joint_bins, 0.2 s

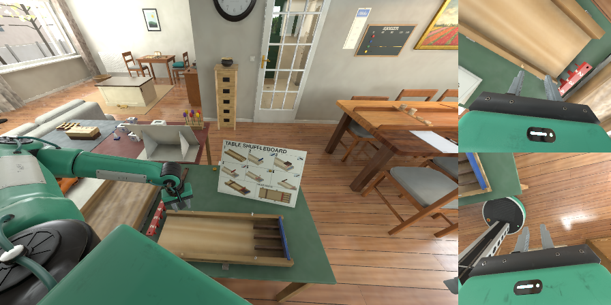R joints 63 80 -51 135 96 -102 31, 384 -356 341, 0 1 -100, 40 -92 -1, 24. L joints 82 81 -113 131 -112 68 -80, 362 376 126, -1 0 -100, -71 70 0, 44. Torso joints 739. Base. Head 26 40. Camera 130 37 740, 69 33 -65, 43 -90 0

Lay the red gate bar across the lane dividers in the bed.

128 128 128 128 128 128 128 55 124 152 128 122 130 121 72 102 128 128 128 128 128 128
